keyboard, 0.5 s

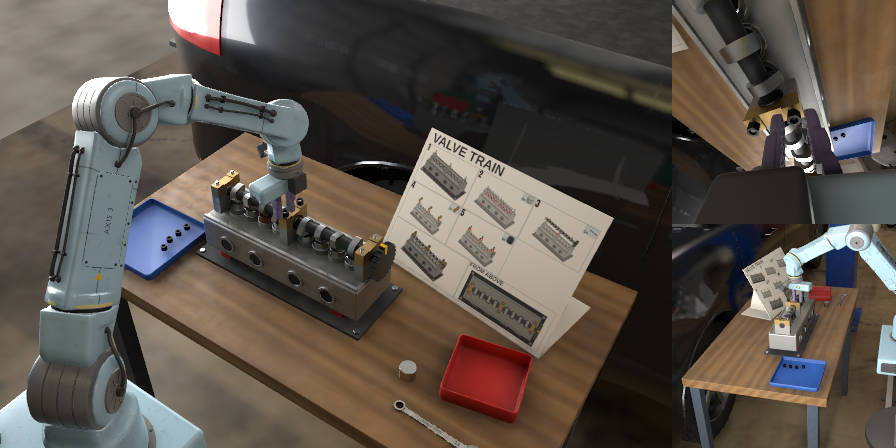R -97 838 1057, 1 100 0, -71 0 -70, 21. Base. Camera 1030, 0 64 77, 100 0 0

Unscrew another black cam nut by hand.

> d2 r1 s10 i1 e60
